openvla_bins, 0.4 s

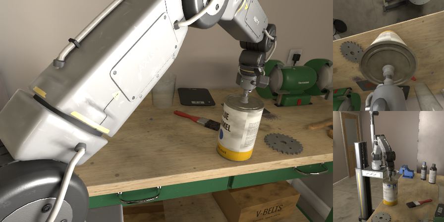R 236 -21 680, -3 89 46, -97 8 -21, 0. Base. Camera 1357, 4 -89 -45

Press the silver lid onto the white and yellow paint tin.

129 124 127 129 128 127 0 128 128 128
